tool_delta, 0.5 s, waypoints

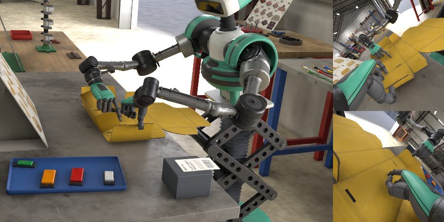R -173 684 1782, 7 99 -8, 67 -11 -73, 0, tips 33 78 95, 29 109 122, 5 40 64, -10 38 58, -22 37 55. L -54 617 1562, -9 98 18, 38 20 -91, 26, tips 19 -18 107, 17 -74 108, 6 -44 75, -10 -40 66, -21 -39 60. Base. Camera 688, 3 34 94, 100 -9 0

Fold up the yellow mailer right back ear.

R500495517508500501500t500501500i496484504m500500501r500500500l500500500 L568492526499501500499t498499499i500499500m500500500r500500500l500500499 B500500500
